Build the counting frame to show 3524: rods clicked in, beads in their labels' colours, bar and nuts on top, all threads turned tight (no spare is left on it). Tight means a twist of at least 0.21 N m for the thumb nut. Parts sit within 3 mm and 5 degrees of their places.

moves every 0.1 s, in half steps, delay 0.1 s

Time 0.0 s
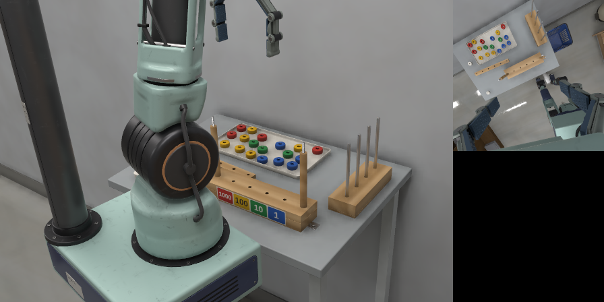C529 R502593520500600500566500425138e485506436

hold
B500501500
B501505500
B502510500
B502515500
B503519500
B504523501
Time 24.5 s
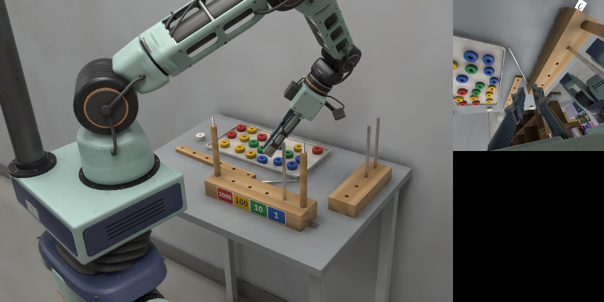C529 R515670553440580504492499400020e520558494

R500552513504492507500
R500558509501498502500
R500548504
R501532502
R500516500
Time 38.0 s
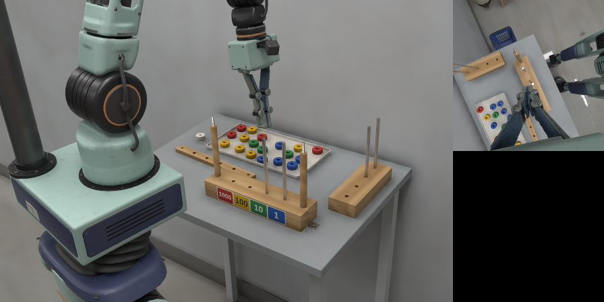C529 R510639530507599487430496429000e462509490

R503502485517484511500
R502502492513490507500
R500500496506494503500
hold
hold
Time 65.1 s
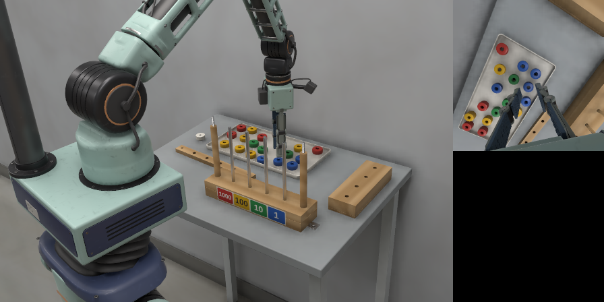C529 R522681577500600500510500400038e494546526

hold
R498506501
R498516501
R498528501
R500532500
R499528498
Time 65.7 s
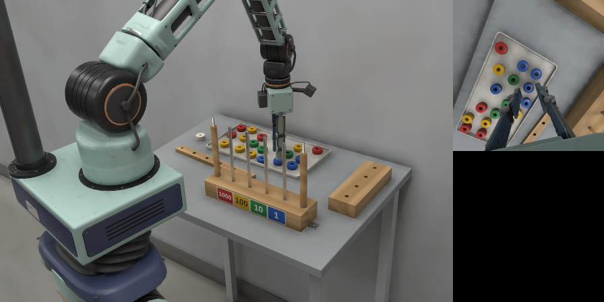C529 R521685577500600500510500400038e495549528

R500520500
hold
hold
R500500500502500499484
hold
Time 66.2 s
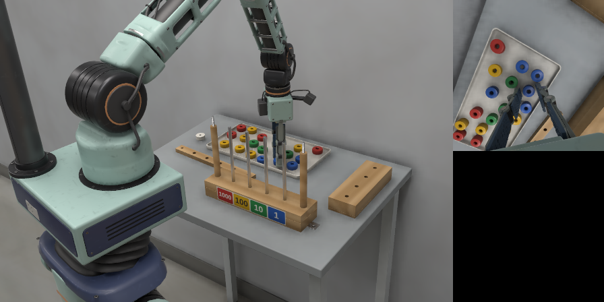C529 R521689577500600500510500400038e495551529

hold
hold
hold
hold
R500488500500502500500
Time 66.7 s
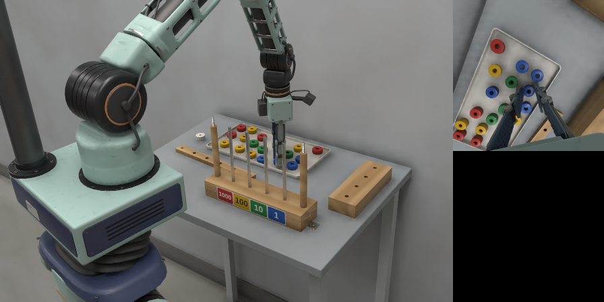C529 R521689577500600500510500400029e495551529

R499474498500506500500
R500450491498512501500
R499432480498516501500
R499424460500522500500
R500426441500526500500
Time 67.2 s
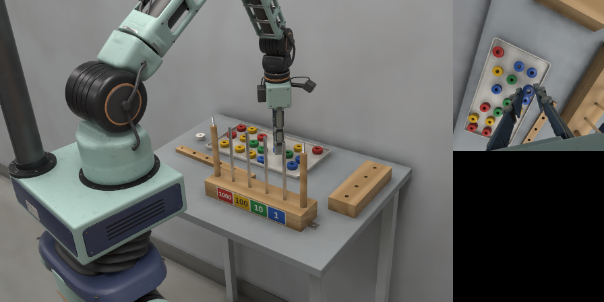C529 R521675573501600500497500400029e491539522

R499426430498528501500
R499430426496526502500
R499430426498526501500
R499430426498528501500e467446434
R499430426499526503500e465450435
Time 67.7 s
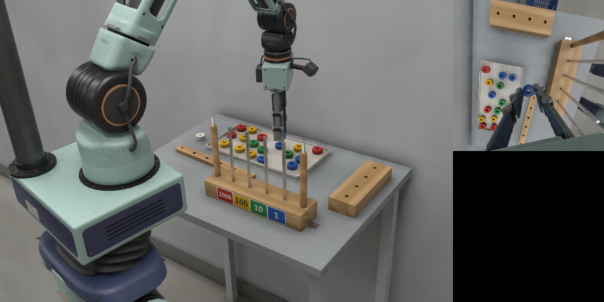C529 R521655553501600500472501404029e481522506

R500430428499526503500e456454440
R500430428498528501500
R500434425498528501500
R499444419498526501500
R499460414498526501500
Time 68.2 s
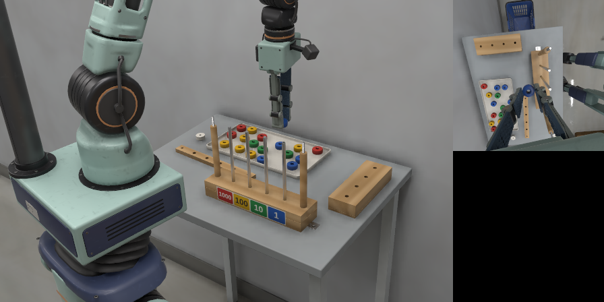C529 R520637532500600501448501415029e467510490

R499484426498522501500
R499506444498516501500
R502520470498508501500
R501524490
R499516498
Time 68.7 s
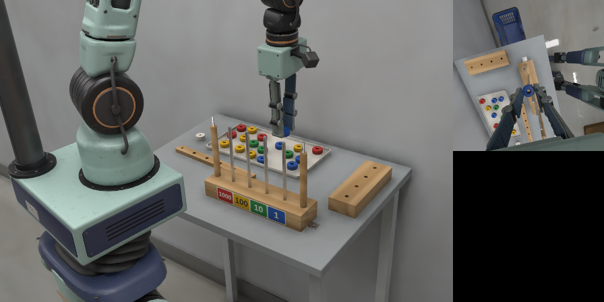C529 R520638519500600500438500422029e465509486

hold
hold
R501500502
hold
hold
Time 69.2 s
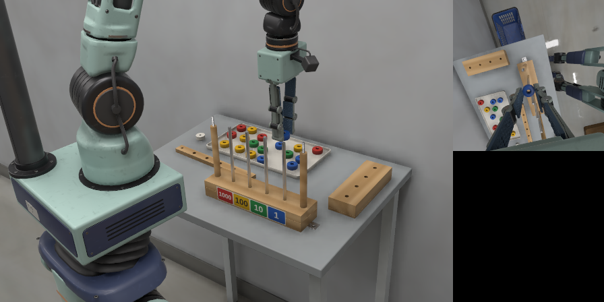C529 R520639520500600500438500422029e465509486

hold
R502508499
R502516499
R502526499
R500532500
R500548500
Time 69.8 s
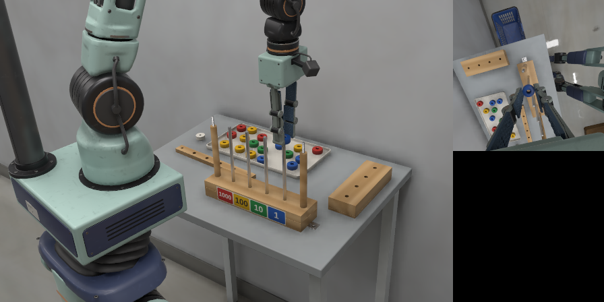C529 R520643519500600500438500422029e469511488

R500566500
R500584500
R500592500
R502588499
R500578500
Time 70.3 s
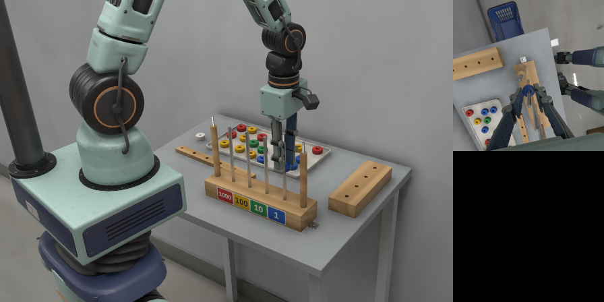C529 R520664519499600500438499421029e484520497

R500554500
R500532500
R500514500
hold
hold
